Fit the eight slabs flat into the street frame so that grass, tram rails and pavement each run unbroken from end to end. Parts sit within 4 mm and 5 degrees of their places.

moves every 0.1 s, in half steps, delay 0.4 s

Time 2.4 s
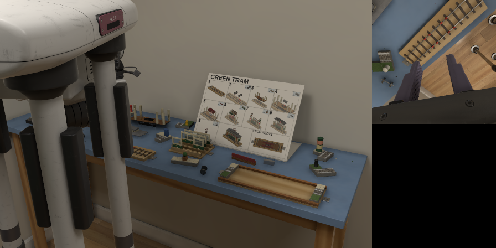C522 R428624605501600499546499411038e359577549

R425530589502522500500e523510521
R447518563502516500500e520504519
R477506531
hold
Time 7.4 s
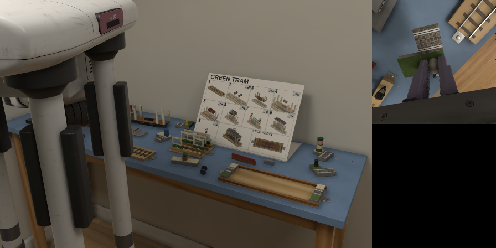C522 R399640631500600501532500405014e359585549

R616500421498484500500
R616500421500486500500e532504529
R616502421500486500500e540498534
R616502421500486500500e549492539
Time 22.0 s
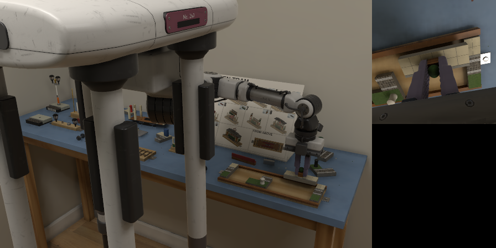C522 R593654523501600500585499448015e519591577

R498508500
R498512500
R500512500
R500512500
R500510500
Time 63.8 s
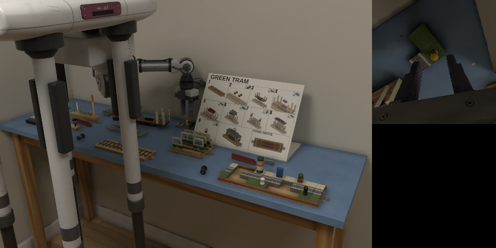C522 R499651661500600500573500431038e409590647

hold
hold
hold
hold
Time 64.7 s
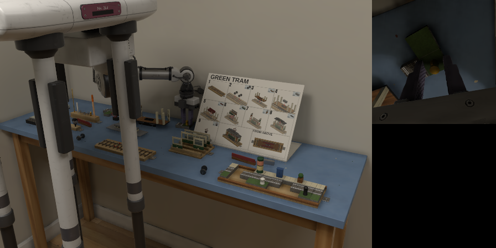C522 R498660661500600500581500441028e409596647

R500474500
hold
hold
hold
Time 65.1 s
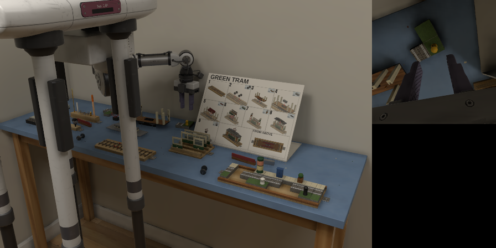C522 R498640661500600500581500441038e409586647

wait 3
R500534500500518500500
R500566500500536500500
R498586500500538500500
R500580500500530500490e499534496
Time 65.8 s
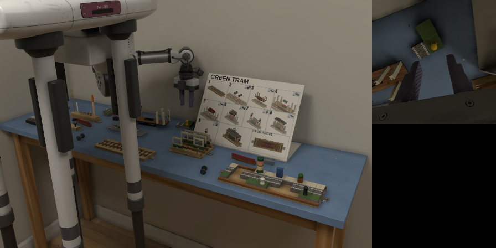C522 R498639661500600500581500441038e409584648

R498568500500516500500e499528496
R500554500e502518498
R500532500e498516498
Re502504500
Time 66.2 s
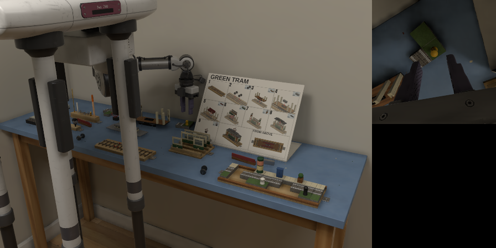C522 R498649661500600500569500427038e409590647

hold
hold
hold
hold
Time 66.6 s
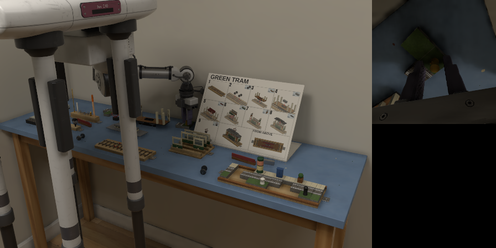C522 R498660661500600500563500423028e409594647

hold
R500500500500500500472
hold
hold
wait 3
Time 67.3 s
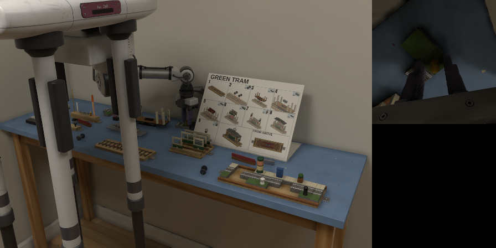C522 R498660661500600500564500423028e409594647

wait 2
R500460500
R500420500500502500500
R500388498500510500500e499442506
R497384495500518500500e499438504
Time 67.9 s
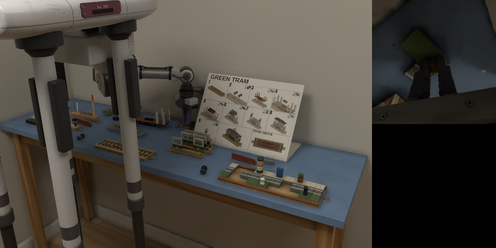C522 R498660661500600500564500423012e409594647

R493380489500526500500e494438501
R485386474500534500500
R474416438500540500500
R469450401500542500500e470474486
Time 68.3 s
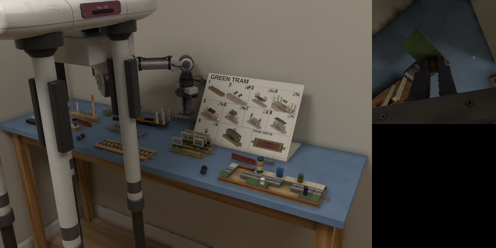C522 R498645661500600500560500420012e409588647

R491478376498542502500
R519494365498542502500
R545500365498542502500
R557502367500544500500
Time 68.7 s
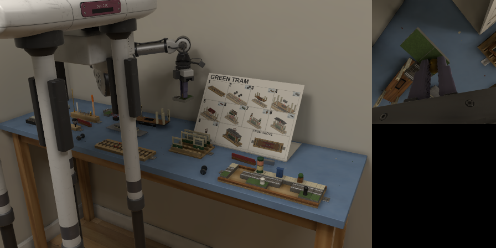C522 R495625653500600501540500408012e406578647

R563500369498544500500e609486527
R563500369498542500500
R560502371498542500500
R561504369500542500500
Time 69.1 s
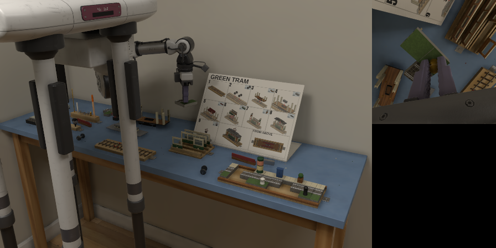C522 R499623627500600501512501401012e410576648

R560500371500544500500
R559500369500544500500e655488477
R557500369498542500500e651486462
R555500368498542498500e649486446
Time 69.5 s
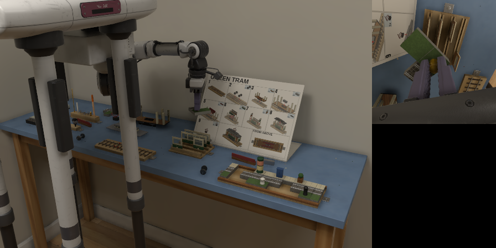C522 R511623601500600500482500402012e434573652

R555500368498542498500e645492433
R555504368498542500500e638496422
R552520372500542500500
R549538380500542500500
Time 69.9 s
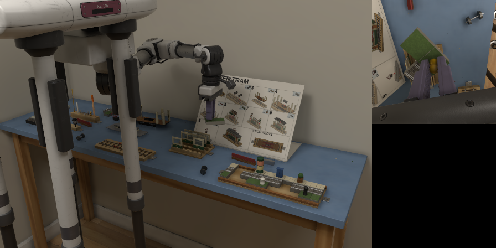C522 R523623574499600501454500411012e466571647

R540556405498538498500
R530570431498532498500
R518582458498528500500e533542468
R512588473498526500500e521542477
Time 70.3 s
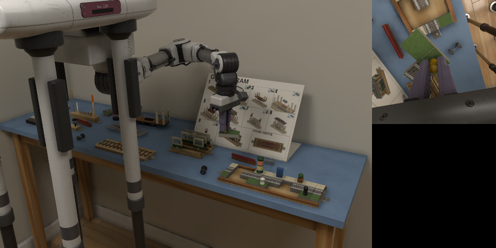C522 R533626548499600501430500429012e494570632

R506590487498518500500
R503584496
R500552500500502500500
R500520502
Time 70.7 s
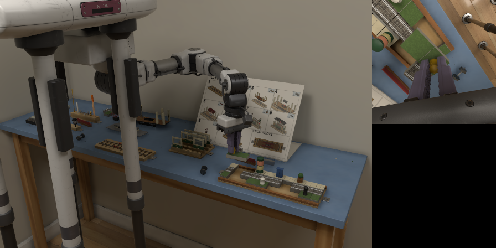C522 R538638535500600500417500444012e507577620

hold
hold
R500502502500500498500
R497506504502498498500
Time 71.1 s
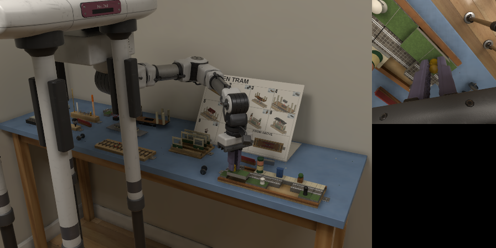C522 R539654534500600500413500451012e508586618

R497508504502498498500
R498510502
R500512502e500498500
R500512500
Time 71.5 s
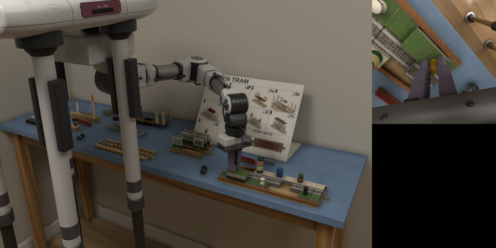C522 R539654534500600500413500451012e508586618

R500510500
R500510500
R500512502
R500512500
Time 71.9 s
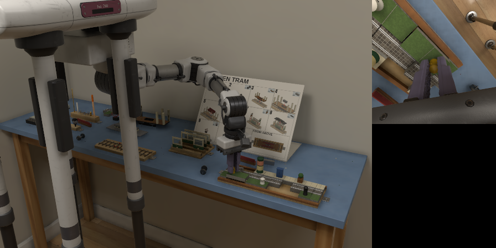C522 R539656534501600501413501451012e508586618

R500510500
hold
hold
R500500500
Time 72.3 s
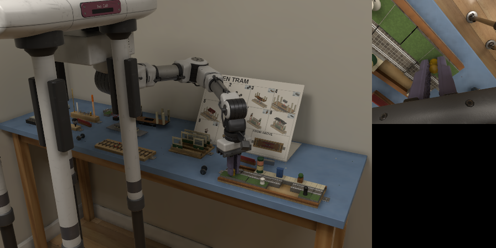C522 R539658534501600501413501451012e508587618

hold
hold
hold
R500500500500500500511
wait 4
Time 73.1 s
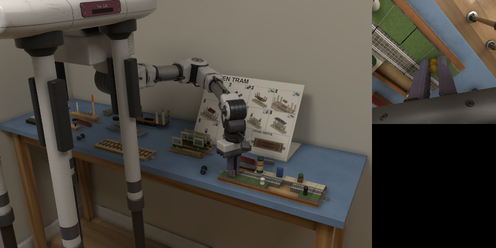C522 R539659534501600501413501451012e508587618

hold
R500464500
R500426502500500500516
R494400513500498500500e490448517
R485404532500496500500
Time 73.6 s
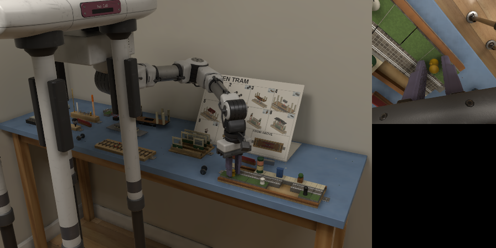C522 R539659534501600501413501451023e508587618

R472428569500494500500
R459458603500494500500e412476583
R452482627500492502500e386490595
R447494632500492502500e370496591
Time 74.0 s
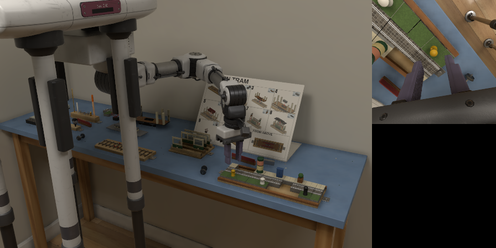C522 R538644536501600501413501450039e507582620

R445498632500492502500e359500581
R443502631500492500500e349502570
R442500629500492500500e343500555
R436502628500490500500e339504538
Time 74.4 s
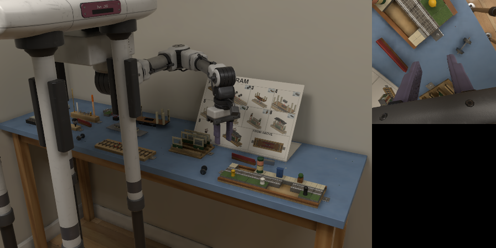C522 R530636557501600501416501446039e492576634

R432502626502490502500e335504527
R428498623500492502500e337500510
R423500618500492502500e337504495
R419500616500492500500e341504480
